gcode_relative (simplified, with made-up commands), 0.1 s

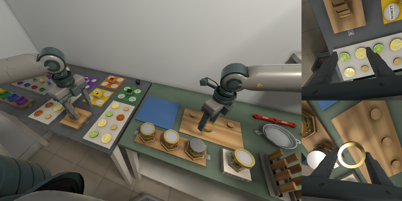R 520 -105 108, 1 0 -100, 79 -62 1, 68. L 379 467 131, 0 0 -100, 99 -11 0, 74. Base. Head 20 45. Camera 131 29 585, 66 24 -71, 34 -94 0

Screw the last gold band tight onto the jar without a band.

T1 G91 G1 X-19.2 Y4.7 Z0.4 A0.2 B0.1 C3.4 S60.1
